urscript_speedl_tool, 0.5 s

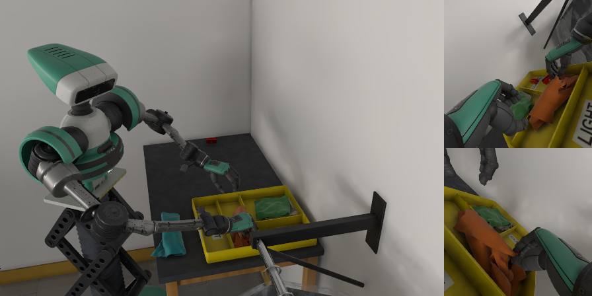R 74 1012 1239, 37 90 24, 76 -44 47, 0, tips 15 40 126, 21 60 126, 4 50 127, -13 47 122, -28 49 109. L 4 937 1419, 39 91 -15, -84 42 34, 41, tips 15 -19 124, 21 -75 125, 4 -74 125, -13 -75 122, -27 -77 109. Base. Camera 1069, -1 47 88, 100 3 0

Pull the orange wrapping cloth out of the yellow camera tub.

speedl(in_tool([0.000, 0.001, -0.003, 0.00, 0.00, 0.00]), a=5) # right
rq_move(255) # right
set_thumb([0.005, 0.038, -0.020]) # right
set_index([-0.001, -0.024, -0.010]) # right
set_middle([0.001, -0.012, -0.006]) # right
set_ring([0.000, 0.000, 0.000]) # right
set_little([0.000, 0.000, 0.000]) # right
speedl(in_tool([0.000, 0.000, 0.000, 0.00, 0.00, 0.00]), a=5) # left
rq_move(149) # left
set_thumb([0.000, 0.000, 0.000]) # left
set_index([0.000, 0.000, 0.000]) # left
set_middle([0.000, 0.000, 0.000]) # left
set_ring([0.000, 0.000, 0.000]) # left
set_little([0.000, 0.000, 0.000]) # left
set_base([0.000, 0.000, 0.000])
